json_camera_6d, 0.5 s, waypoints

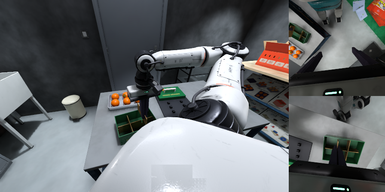R -2 95 480, 0 81 58, -93 22 -31, 2. L -352 11 44, 0 81 58, -43 52 -73, 128. Base. Head -64 35. Camera 475, 0 -81 -58
{"right": {"position": [-0.002, 0.095, 0.480], "rotation": [0.379, 0.541, -0.751, -0.925, 0.218, -0.310], "gripper": 0.002}, "left": {"position": [-0.352, 0.011, 0.044], "rotation": [0.901, 0.252, -0.353, -0.434, 0.523, -0.733], "gripper": 0.128}, "base": [0.000, 0.000, 0.000], "head": [-1.122, 0.619]}

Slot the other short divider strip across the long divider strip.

{"right": {"position": [-0.002, 0.131, 0.507], "rotation": [0.371, 0.542, -0.754, -0.929, 0.214, -0.303], "gripper": 0.000}, "left": {"position": [-0.353, 0.011, 0.045], "rotation": [0.901, 0.252, -0.353, -0.434, 0.523, -0.733], "gripper": 0.128}, "base": [0.000, 0.000, 0.000], "head": [-1.121, 0.619]}
